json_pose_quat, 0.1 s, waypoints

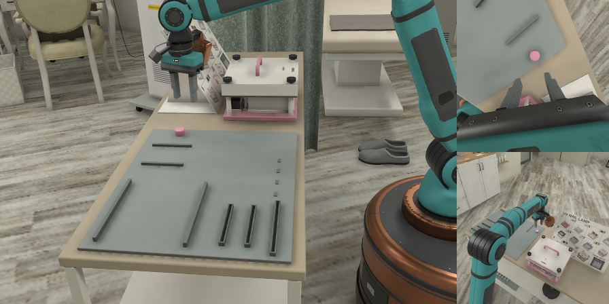R 731 404 121, -1 0 -100, 100 2 -1, 46. Camera -36 1363 610, 48 -73 -48, -85 -53 -5
{"arm": {"position": [0.731, 0.404, 0.121], "rotation": [0.001, -0.698, -0.716, 0.004], "gripper": 0.046}}

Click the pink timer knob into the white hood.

{"arm": {"position": [0.740, 0.430, 0.070], "rotation": [0.003, -0.694, -0.720, 0.000]}}
